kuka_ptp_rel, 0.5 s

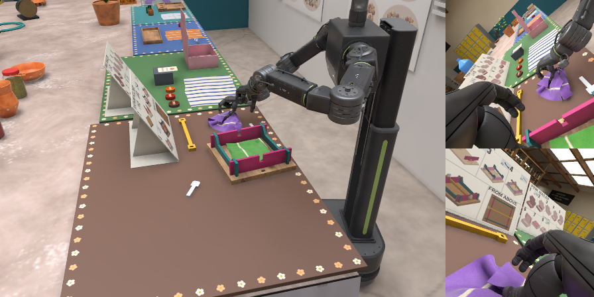R joints 42 32 -73 102 -14 -74 98, 573 -102 55, 46 6 -88, 85 -31 42, 27, tips 13 20 104, 20 59 105, 5 60 105, -8 34 55, -18 33 50. L joints 75 72 -75 120 94 -46 -11, 472 189 232, 10 -14 -98, -56 81 -17, 50, tips 13 -8 105, 20 -71 105, 6 -70 105, -8 -33 55, -18 -34 49. Torso joints 739. Base. Camera 493 1516 851, 5 -85 -52, -100 -4 -2

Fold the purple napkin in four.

R: PTP_REL {A1 -0.66, A2 -2.93, A3 -0.22, A4 -7.06, A5 -2.32, A6 3.61, A7 1.63}
R: GRIP(27.8)
